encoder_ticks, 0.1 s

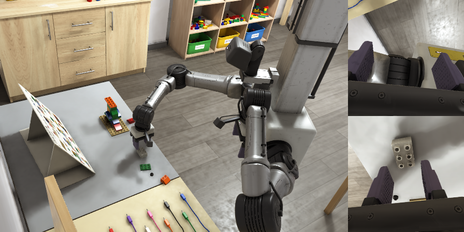R joints 79 31 -88 98 80 -88 -53, 524 -110 61, 0 0 -100, 86 51 0, 46. L joints 128 54 -63 136 149 -108 98, 200 222 427, 1 1 -100, 1 -100 -1, 94. Torso joints 201. Base. Camera 526 1004 1182, -9 -76 -64, -99 2 11
2943,2399,1046,3167,2954,1052,1445,46,3500,2665,1328,3595,3747,819,3163,94,201,0,0,2048

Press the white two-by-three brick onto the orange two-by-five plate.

2928,2389,1040,3171,2939,1062,1459,46,3500,2665,1328,3595,3746,819,3163,94,201,0,0,2048
